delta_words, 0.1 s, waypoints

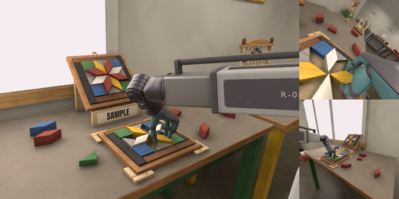R 64 393 707, 0 100 2, 83 -1 56, 37, tips 15 16 123, 24 68 124, 7 68 122, -8 29 65, -17 31 57. Base. Camera 1281, 2 34 94, 100 -5 0

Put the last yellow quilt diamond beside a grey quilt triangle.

R right 0 tipaway 0 open 2t500499500i500502500m500503501r500500499l500500500 B500500500
